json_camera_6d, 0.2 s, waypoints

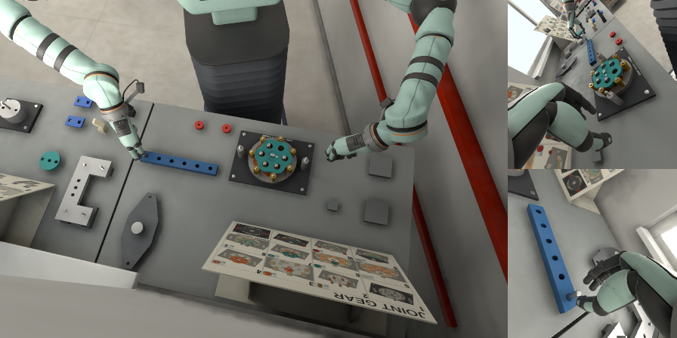R -311 -56 948, 3 36 93, 30 89 -35, 18, tips 13 24 104, 20 55 105, 5 55 105. L 215 -30 867, 3 36 93, 99 -14 2, 22, tips 13 -15 104, 13 -63 105, 5 -37 63. Base. Camera 924, -3 -36 -93
{"right": {"position": [-0.311, -0.056, 0.948], "rotation": [0.952, -0.295, 0.082, 0.305, 0.886, -0.350], "gripper": 0.018, "thumb": [0.013, 0.024, 0.104], "index": [0.020, 0.055, 0.105], "middle": [0.005, 0.055, 0.105]}, "left": {"position": [0.215, -0.030, 0.867], "rotation": [-0.136, -0.922, 0.363, 0.990, -0.137, 0.024], "gripper": 0.022, "thumb": [0.013, -0.015, 0.104], "index": [0.013, -0.063, 0.105], "middle": [0.005, -0.037, 0.063]}, "base": [0.000, 0.000, 0.000]}

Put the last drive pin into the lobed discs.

{"right": {"position": [-0.310, -0.051, 0.963], "rotation": [0.948, -0.306, 0.087, 0.316, 0.880, -0.355], "gripper": 0.017, "thumb": [0.013, 0.025, 0.104], "index": [0.020, 0.054, 0.105], "middle": [0.005, 0.053, 0.105]}, "left": {"position": [0.215, -0.030, 0.867], "rotation": [-0.136, -0.922, 0.364, 0.990, -0.136, 0.025], "gripper": 0.022, "thumb": [0.013, -0.016, 0.105], "index": [0.013, -0.063, 0.105], "middle": [0.005, -0.037, 0.063]}, "base": [-0.001, 0.000, 0.000]}
